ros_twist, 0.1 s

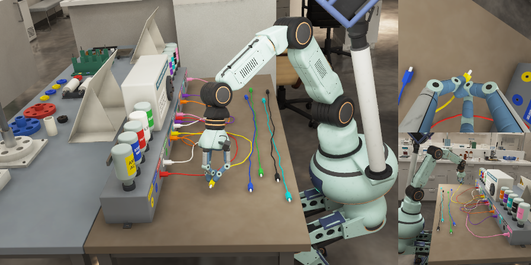R 484 319 80, 15 33 -93, 96 -27 6, 5, tips 0 -6 145, -11 -5 126, -6 12 149. Base. Camera 560 1313 767, -4 -88 -47, -99 9 -9

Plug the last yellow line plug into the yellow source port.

twist: {linear: {x: 0.066, y: 0.036, z: 0.000}, angular: {x: -0.10, y: 0.03, z: -0.69}}
gripper: {position: 0.000}
thumb: {thumb_x: 0.000, thumb_y: 0.000, thumb_z: 0.000}
index: {index_x: 0.000, index_y: 0.000, index_z: 0.000}
middle: {middle_x: 0.000, middle_y: 0.000, middle_z: 0.000}
cmd_vel: {linear: {x: 0.000, y: 0.000}, angular: {z: 0.00}}
